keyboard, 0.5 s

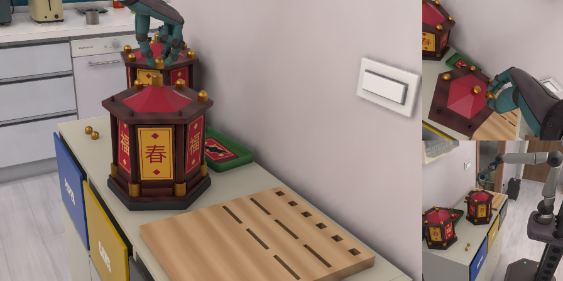R -96 250 911, 0 100 0, 82 0 57, 13, tips 15 31 125, 24 59 125, 6 59 126, -10 42 57, -22 41 51. Base. Camera 1450, 1 42 91, 100 -2 0

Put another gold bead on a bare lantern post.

> d26 f48 s29 x13 thumb -2 0 1 ring -1 2 -1 little -1 2 -2
